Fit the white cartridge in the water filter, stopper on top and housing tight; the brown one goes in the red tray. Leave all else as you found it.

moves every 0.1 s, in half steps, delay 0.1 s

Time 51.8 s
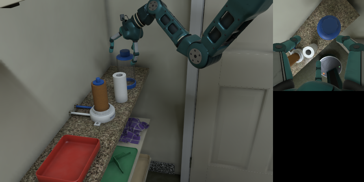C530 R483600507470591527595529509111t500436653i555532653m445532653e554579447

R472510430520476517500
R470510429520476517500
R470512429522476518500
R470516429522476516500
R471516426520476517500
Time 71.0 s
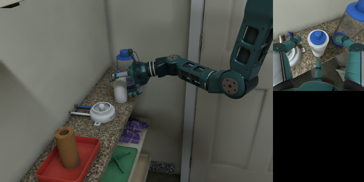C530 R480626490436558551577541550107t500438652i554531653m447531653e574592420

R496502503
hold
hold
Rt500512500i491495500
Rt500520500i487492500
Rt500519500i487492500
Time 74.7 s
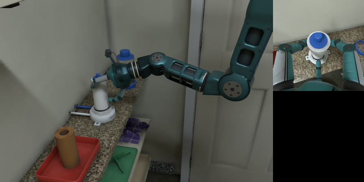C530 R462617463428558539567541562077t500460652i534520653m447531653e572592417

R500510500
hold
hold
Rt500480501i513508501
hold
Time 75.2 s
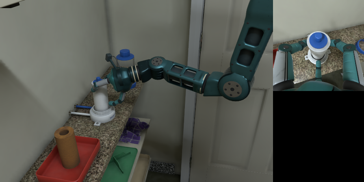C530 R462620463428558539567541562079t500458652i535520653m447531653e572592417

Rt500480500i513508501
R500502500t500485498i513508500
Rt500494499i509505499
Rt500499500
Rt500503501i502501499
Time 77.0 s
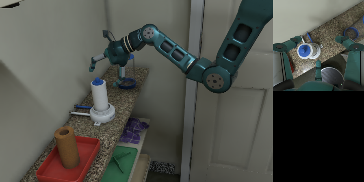C530 R468603478456583535589536529107t500439653i553531653m447531653e559588427

R521476584476524480500
R519478586478524482500
R519482588478524482500
R520484590478524482500
R522488589478522482500
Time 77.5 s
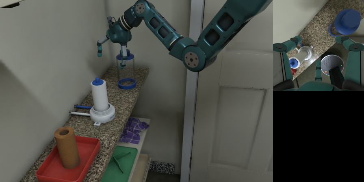C530 R473599499476594524597524503107t500439653i553531653m447531653e548579442

R521492586478522482500
R519494584478524484500
R518496582478524484500
R517500576481522485500
R514502562483518487500
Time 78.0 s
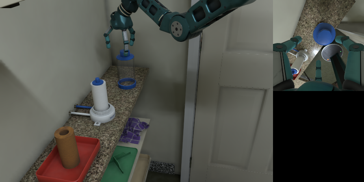C530 R480597524496600504597504476107t500439653i553531653m447531653e539556466

R511502535492510491500
hold
R500502498
hold
R500502498500500500500
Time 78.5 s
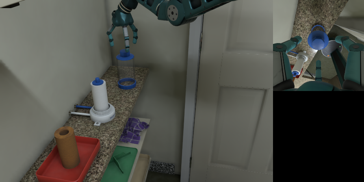C530 R481597528500600501596500472107t500439653i553531653m447531653e537549470

hold
hold
R500532500t500505500i497498500m503498500
R500564500
R500576500i496498500m504498500
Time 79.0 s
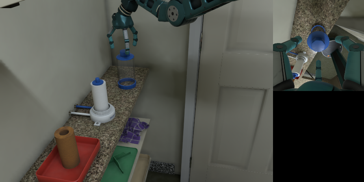C530 R482605528500600500596500472101t500442653i551530653m448530653e537550470

R500574500t500498500i499500500m501500500
R500564500t500505500i491495500m509495500
R500548500t500499500i499499500m501499500
R498524500t500503500i496497500m504497500
R498506500t500499500i503502500m497501500
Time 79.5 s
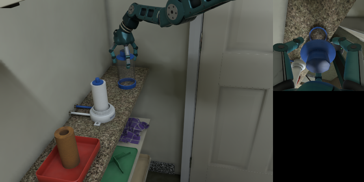C530 R482619528501600500596499472092t500444653i546527653m454527653e537548471

hold
hold
Rt500504500i496497500m504498500
Rt500510500i491495500m509495500
Rt500504499i495497499m505497499
Rt500513498i484491497m516491497
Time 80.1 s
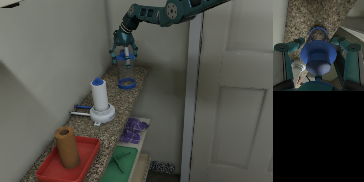C530 R481619528500600500596500472084t500450653i543525653m456525653e537548471

Rt500522495i473485492m528484492
Rt500525494i470482490m531482490
R499484496500498500500t500521496i473484492m528484492
R498462490500492500500t500518497i476486494m524486494
R493442473500484500500t500515497i479488495m521488495
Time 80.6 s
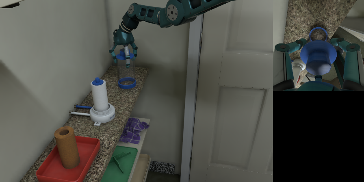C530 R481617528500600500596500473078t500453652i541524652m459524652e537549471

R487432443500478500500t500514498i481489496m519489496
R481432424500476500500t500513498i483490496m518490496
R478436419498474500500t500512498i483491497
R474436418498474500500i484491497m517491497
R472436420498474500500
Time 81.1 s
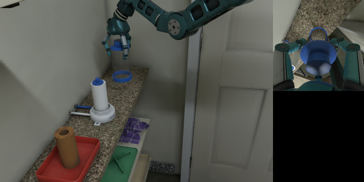C530 R476598508499600501600501497079t500452652i541524652m458524652e536560461

R470434422498472498500
R469430425500470498500
R465428427500468500500
R465430427498468500500
R466434429498466500500
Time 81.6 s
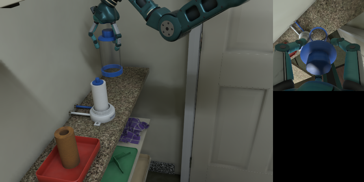C530 R467580488500600501597500525079t500452652i541524652m458524652e528556456

R468444429498464500500
R472460430500464500500
R476480431500466500500
R481494434498468500500
R489504443498472498500
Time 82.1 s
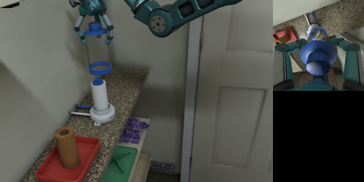C530 R460571469499600500583500555079t500452652i541524652m458524652e520552450

R494506460500480500500
R497504482500492500500
hold
hold
hold
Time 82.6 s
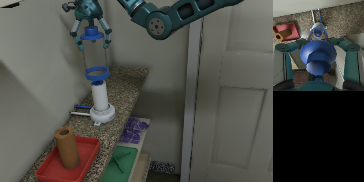C530 R459573464500600500578500562079t500452652i541524652m458524652e519553447

hold
R500520500498486500500
R500544500498472500500
R502554502500466500500
R500554502500466500500
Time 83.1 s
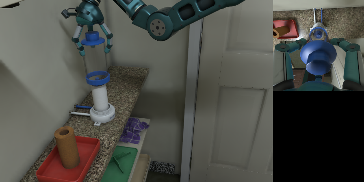C530 R459580464500600499566500575079t500452652i541524652m458524652e520554448

R500554500500466500500
R502554498500466502500i483492497m517491496
R502552498500466502500i483492497m517492496
R500552500500466500500i483492497m517492497
R498552502502466500500i483492497m517492497
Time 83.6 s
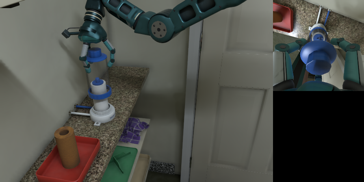C530 R459596464500600499539501592079t500452652i541524652m458524652e521554448

R500550500500468500500i483492497m517492497
R500542498500472500500i483492497m518492497
R500534500500478500500i483492497m518492497
R502524500500488500500i483492497m518492497
R502516500i483492496m518492496
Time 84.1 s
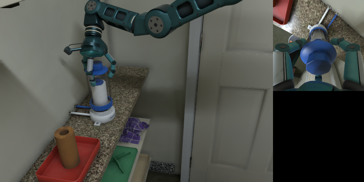C530 R459607464500600499517501599079t500452652i541524652m458524652e519551448

R500512500i483492496m518492496
R500510500i483492497m518492496
Ri483492497m518492496
Ri483492497m518492497
R500502502500500500500i483492497m518492497
Ri483492497m518492497
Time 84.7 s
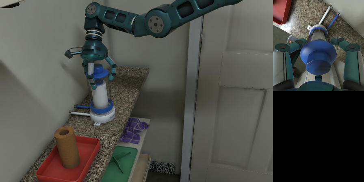C530 R459609464500600500517500599079t500452652i541524652m458524652e519551448

Ri483492497m518492497
R500502502500506500500i483492497m518492497
R502502502500520500500i483492497m518492497
R500502502500550500500i483492497m518492497
R500502502500578500500i483492497m518492497
R502502502500596500500i483492497m518492497
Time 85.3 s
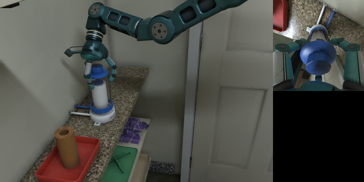C530 R459609464500600500550500587079t500452652i541524652m458524652e524559445

R502502502500606500500i483492497m518492496
R502502502500610500500i483492497m518492496
R502502502500610500500i483492497m518492496
R502502502500610500500i483492497m518492496
R500500502500604502500i483492497m518492496
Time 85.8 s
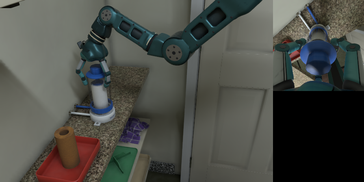C530 R459609464500600499599500514079t500452652i541524652m458524652e531570438

R500500502500564502500i483492497m518492496
R500500502502522500500i483492497m518492496
Ri483492497m518492496
R500500502500500500500i483493497m518492496
Ri483493497m518492497
Rt500509499i487494498m514494498
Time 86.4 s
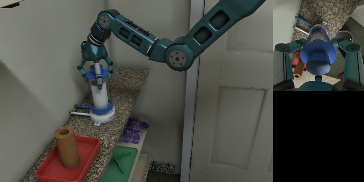C530 R459609464500600500597500474079t500452652i541524652m458524652e533573433

R500498502500498500500t500503500i495498500m505498500
R500496502500496500500t500499500i501500500m499500500
Rt500499500i501501500
R500496502500496500500t500498500i502501500m499501500
R502498500500492500500t500498500i502501500m499501500
R502498500500484500500t500497500i503502500m498501500
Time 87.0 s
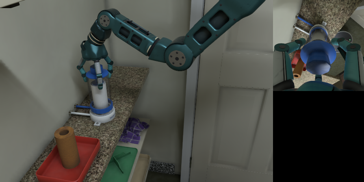C530 R459609464500600500597500477084t500450652i543525652m456526652e532573434

R500500500500466500500m498501500
R500500500500444500500
R500502500500420500500t500499500
R500502500500400500500
R498498500498392500500
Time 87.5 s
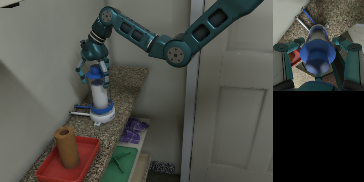C530 R459609464500600500596500529089t500447652i546526652m454527653e531569439

R498498502498392500500
R498500502500392500500
R500500500500392500500
R500498500500404500500
R498500500500418500500
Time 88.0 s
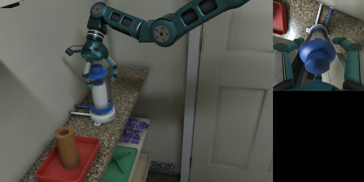C530 R459609464500600500525500597090t500447652i546526652m454527653e519552448

R500500500500432500500
R502498498498460500500
hold
R500500500500498500500
hold
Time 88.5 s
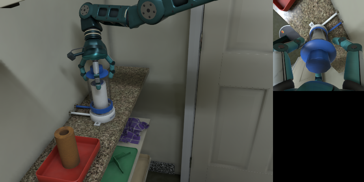C530 R459609464500600499485501599090t500447652i546526652m454527653e513541450

hold
R500502500500504500500t500504500i497498500m503498500
R500502500500512500500t500505500i496497500m504498500
R500500500500536500500t500505500m504498500
R500500500500562500500t500501500i499499500m501500500
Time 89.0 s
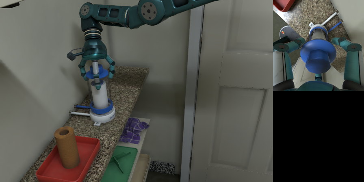C530 R459609464500600500493500600084t500450652i543525652m456525653e515546449

R500500502500586500500t500510499i488493498m512493498
R502500502500604500500t500519496i476486494m523487494
R502500502500610500500t500523495i473484492m527484492
R500500500500610500500t500520496i477487494m522487494
R500498500500608500500t500516497i482489496m517490496
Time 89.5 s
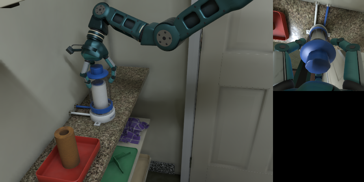C530 R459609464500600500573500569079t500451652i541524652m459523652e528566442

R500498500500608500500t500513498i485491497m514492497
R500498500500610500500t500511498i488493498m511493498
R500498500500602500500t500510499i489493499m510494499
R498498500500562500500t500509499i490494499m509494499
R498498502500522500500
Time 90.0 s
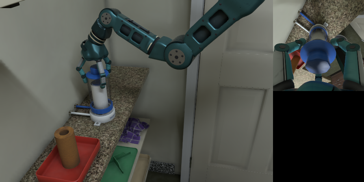C530 R459609464500600499598500479080t500451652i541524652m459524652e533573434

R500498502
hold
Rt500507499i493495499m507495499
Rt500502500i497498500m502498500
R500498502500496500500t500499500i501500500m499500500
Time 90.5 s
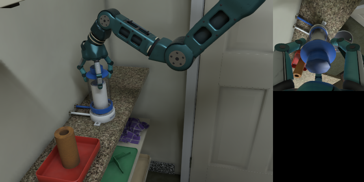C530 R459609464500600500597500475081t500451652i542524652m458524653e533573433

R500498502500492500500t500499500i501501500m499501500
R500500502500486500500t500498500i502501500m498501500
R500500500500466500500t500498500i502501500m498501500
R500500500500440500500t500497500i503501500m498501500
R502500500500416500500m498501500
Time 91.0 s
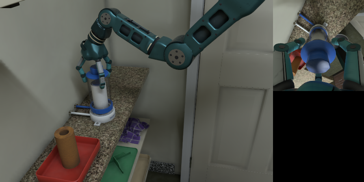C530 R459609464500600500600500495086t500448652i544525653m455526653e532573435

R502502500500400500500i502501500
R500500502500392500500
R498500502500390500500
R498500500498390500500
R498500500498394500500
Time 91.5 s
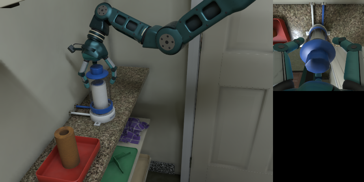C530 R459609464500600500561500579090t500447652i546526653m454527653e527564443

R498498500500406500500
R500498500500418500500
R500500500500430500500
R500500498500460500500
R502500498500488500500
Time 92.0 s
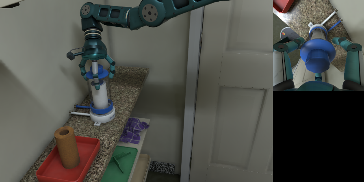C530 R459609464500600500487500599090t500447652i546526653m454527653e514543449

R502500500500498500500
hold
hold
R500502500500504500500t500504500i497498500m503498500
R500502500500512500500t500505500i496498500m504498500
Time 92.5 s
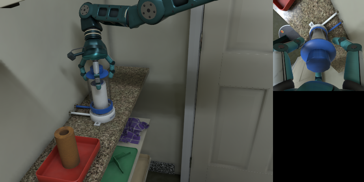C530 R459609464500600500485500599090t500447652i546526653m454527653e513541449

R500500500500536500500t500505500i496498500
R500500500500564500500t500501500i499499500m501499500
R500500502500586500500t500510499i488493498m511494498
R500500502500602500500t500519497i478487495m522487495
R500500500500610500500t500523495i473485492m527485492
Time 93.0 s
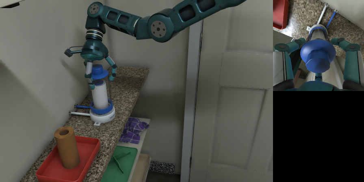C530 R459609464500600500548500588080t500451653i541523652m459524652e523559446

R502500500500610500500t500520496i478487494m522487494
R500500500500608500500t500516497i482490496m518489496
R500498500500610500500t500513498i486492497m515491497
R500498500500610500500t500511499i488493498m512492498
R500498500500602502500t500510499i490494498m511493498
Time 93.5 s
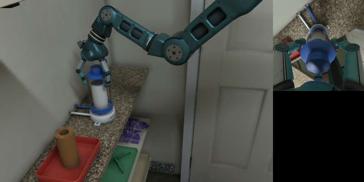C530 R459609464500600499600500503079t500451652i540523652m459524652e532572436

R498498500500562502500i491494498m510494498
R498498500500522500500t500509498
hold
hold
Rt500507499i493495499m508495499
R500498502500496500500t500502500i498498500m503498500
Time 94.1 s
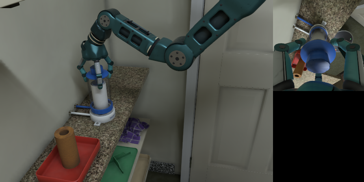C530 R459609464500600499597500475080t500451652i541524652m458524652e532573433

R500498502500492500500t500499500i501500500m499500500
R500498502500486500500t500499500i501501500m499501500
R500498502500464500500t500498500i502501500m499501500
R500500500500440500500t500498500i502501500m498501500
R502502500500416500500t500497500i503502500m498501500
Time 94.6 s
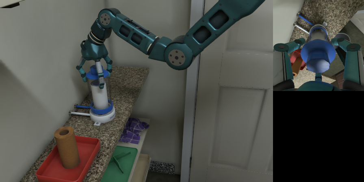C530 R459609464500600500600500495085t500449652i543525652m456525653e532572436

R502502500500400500500t500498500i502501500m498501500
R500500500500392500500t500499500i502501500
R498500502500390500500
R498500502498390500500
R498500500498394500500
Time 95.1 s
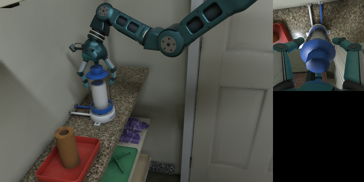C530 R459609464500600500561499579089t500447652i545526652m454526653e524560445

R500498500500406502500
R500498500500418500500
R500500500500430500500
R500498498500460500500
R500500498500488500500
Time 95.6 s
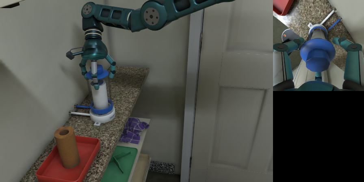C530 R459609464500600500487500599089t500447652i545526652m454527653e514542449

R500502500500498500500
hold
R500500500
Rt500504500i497498500m503498500
R500500500500504500500t500505500i496497500m504498500
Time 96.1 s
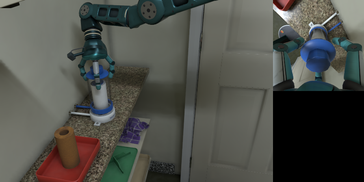C530 R459609464500600500485500599089t500447652i545526652m454526653e513541449

R500500500500514500500t500505500
R500500500500538500500t500501500i499499500m501499500
R500500500500566500500t500510499i488493498m512493498
R502500502500590500500t500518497i478487495m523487495
R502500502500604500500t500522496i474485493m527485493
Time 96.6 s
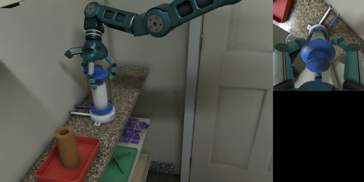C530 R459609464500600500531500595079t500451652i541523652m458524652e521555447

R502500500500608500500t500519496i478487494m522487494
R502500500500610500500t500515498i483490496m518489496
R502500500500610500500t500512498i486492497m515491497
R500498500500610500500t500510499i489493498m512493498
R500498500500608500500t500509499i490494498m511493498
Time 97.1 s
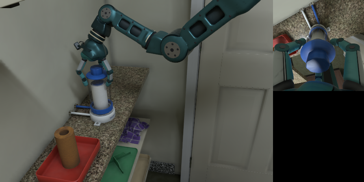C530 R459609464501600500598500521079t500451652i540523652m458524653e531571438

R500498500500598502500t500508499i491495499m510494498
R498498500500558502500m510494498
R498498500500520500500
hold
hold
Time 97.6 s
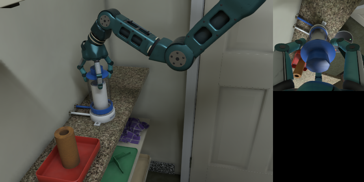C530 R459609464500600500597500474080t500451652i541524652m458524653e533573433

R500498502500498500500t500506499i493496499m508495499
R500498502500496500500t500502500i498499500m502498500
R500498502500492500500t500499500i501500500m499500500
R500498500500486500500t500499500i501501500m499501500
R500500500500464500500t500498500i502501500m499501500
R500500500500440500500t500497500i502501500m498501500
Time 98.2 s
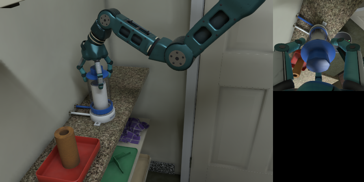C530 R459609464500600500598500480083t500450652i542524652m456525653e533573434

R502500500500416500500t500497500i503501500m498501500
R502502500498400500500t500498500m498501500
R498500502498392500500i502501500
R498500502500390500500i502501500
R498500500500390500500
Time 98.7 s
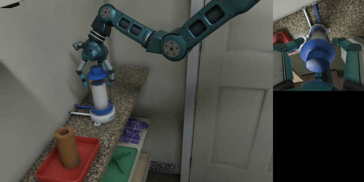C530 R459609464500600500576500565089t500447652i545526652m454526653e527564444

R500500500500394500500
R500498500500406500500
R498498500500418500500
R498500500500432500500
R500500498498460500500
